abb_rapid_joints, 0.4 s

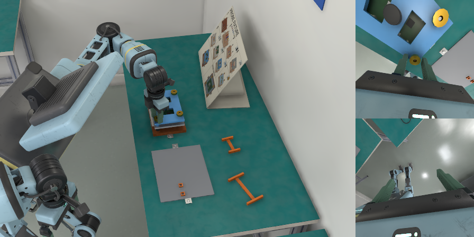R joints 29 131 37 121 142 -91 46, 328 -281 347, 0 0 -100, 0 -100 0, 110. L joints 88 96 -59 134 92 -87 91, 331 416 88, 0 0 -100, 79 -62 0, 36. Torso joints 362. Base. Camera 785 -789 1337, -21 68 -70, 96 29 0
T_ROB_R: MoveAbsJ [28.6,131.3,36.5,121.1,141.6,-91.2,46.4], vmax, fine, tool0;
T_ROB_R: g_MoveTo 110.0;
T_ROB_L: MoveAbsJ [88.5,95.8,-59.1,133.9,91.7,-87.2,90.8], vmax, fine, tool0;
T_ROB_L: g_MoveTo 36.0;
Set_torso [361.6];
Set_base [0.0,0.0,0.0];

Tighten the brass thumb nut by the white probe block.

T_ROB_R: MoveAbsJ [28.6,131.4,36.6,121.0,141.6,-91.3,46.4], vmax, fine, tool0;
T_ROB_L: MoveAbsJ [92.4,95.5,-62.7,133.9,91.5,-87.8,141.0], vmax, fine, tool0;
Set_base [0.0,0.1,0.0];
